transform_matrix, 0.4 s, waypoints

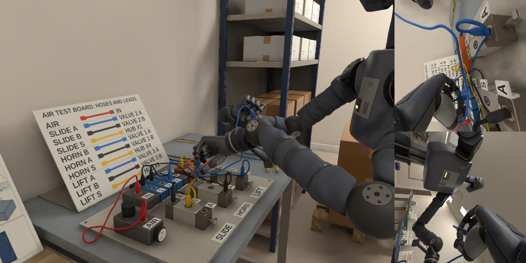R 442 -64 1051, -11 99 -6, -76 -5 65, 0, tips 18 36 105, 19 56 107, 7 45 63, -10 43 56, -22 42 51. L 603 180 932, 71 33 -63, -43 90 -1, 0, tips 18 -35 106, 18 -56 109, 7 -45 63, -10 -42 56, -22 -41 51. Base. Camera 448 938 1251, 18 -95 -25, -98 -19 0
right matrix: -0.638 -0.762 -0.111 0.442 -0.115 -0.048 0.992 -0.064 -0.761 0.646 -0.057 1.051; gripper: 0.000; thumb: 0.018 0.036 0.105; index: 0.019 0.056 0.107; middle: 0.007 0.045 0.063; ring: -0.010 0.043 0.056; little: -0.022 0.042 0.051
left matrix: -0.561 -0.428 0.709 0.603 -0.277 0.904 0.326 0.180 -0.780 -0.013 -0.625 0.932; gripper: 0.000; thumb: 0.018 -0.035 0.106; index: 0.018 -0.056 0.109; middle: 0.007 -0.045 0.063; ring: -0.010 -0.042 0.056; little: -0.022 -0.041 0.051
base: 0.000 0.000 0.000

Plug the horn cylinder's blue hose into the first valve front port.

right thumb: 0.021 0.053 0.096; index: 0.024 0.036 0.093; ring: -0.011 0.043 0.056; little: -0.022 0.042 0.050
left matrix: -0.556 -0.428 0.713 0.602 -0.269 0.904 0.333 0.182 -0.787 -0.007 -0.617 0.921; thumb: 0.020 -0.055 0.093; index: 0.024 -0.036 0.093; ring: -0.010 -0.042 0.057; little: -0.021 -0.041 0.052
